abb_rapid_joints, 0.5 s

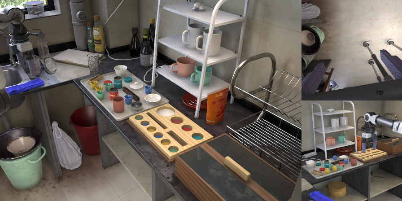R joints -114 101 75 116 -107 -98 -5, 481 338 273, 0 0 -100, 0 -100 0, 110. Torso joints 636. Base. Camera 112 -854 784, 57 64 -51, 74 -67 -1
MoveAbsJ [-114.3,101.1,75.1,116.5,-106.7,-98.0,-4.8], vmax, fine, tool0;
g_MoveTo 110.0;
Set_torso [636.2];
Set_base [0.0,0.0,0.0];

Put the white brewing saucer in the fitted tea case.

Set_base [104.1,54.8,-3.9];
